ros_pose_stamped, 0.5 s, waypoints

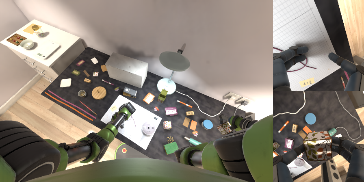R 244 -527 266, 2 -3 -100, -89 -46 0, 50, tips 0 -34 133, 12 34 134, -12 34 134. L 333 166 10, -11 23 -97, -41 88 26, 50, tips 0 33 130, 12 -32 131, -12 -38 130. Base. Head 0 62. Camera 96 -2 1015, 47 0 -88, 0 -100 0
right_pose: {position: {x: 0.2437, y: -0.5266, z: 0.2661}, orientation: {x: 0.854, y: -0.520, z: 0.017, w: 0.008}}
right_gripper: {position: 0.0501}
right_thumb: {thumb_x: 0.0000, thumb_y: -0.0336, thumb_z: 0.1329}
right_index: {index_x: 0.0115, index_y: 0.0337, index_z: 0.1340}
right_middle: {middle_x: -0.0115, middle_y: 0.0336, middle_z: 0.1340}
left_pose: {position: {x: 0.3326, y: 0.1658, z: 0.0102}, orientation: {x: 0.213, y: -0.969, z: -0.126, w: 0.026}}
left_gripper: {position: 0.0505}
left_thumb: {thumb_x: 0.0000, thumb_y: 0.0327, thumb_z: 0.1295}
left_index: {index_x: 0.0115, index_y: -0.0316, index_z: 0.1305}
left_middle: {middle_x: -0.0115, middle_y: -0.0381, middle_z: 0.1301}
base: {forward: 0.0000, left: 0.0000, turn_left: 0.000}
head: {pan: -0.001, tilt: 1.081}

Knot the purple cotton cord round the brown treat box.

right_pose: {position: {x: 0.2421, y: -0.5267, z: 0.2667}, orientation: {x: 0.854, y: -0.520, z: 0.017, w: 0.008}}
right_gripper: {position: 0.0353}
right_thumb: {thumb_x: 0.0000, thumb_y: -0.0306, thumb_z: 0.1321}
right_index: {index_x: 0.0115, index_y: 0.0305, index_z: 0.1335}
right_middle: {middle_x: -0.0115, middle_y: 0.0304, middle_z: 0.1334}
left_pose: {position: {x: 0.3257, y: 0.1764, z: 0.0137}, orientation: {x: 0.213, y: -0.971, z: -0.106, w: 0.021}}
left_gripper: {position: 0.0738}
left_thumb: {thumb_x: 0.0000, thumb_y: 0.0446, thumb_z: 0.1454}
left_index: {index_x: 0.0115, index_y: -0.0474, index_z: 0.1481}
left_middle: {middle_x: -0.0115, middle_y: -0.0459, middle_z: 0.1518}
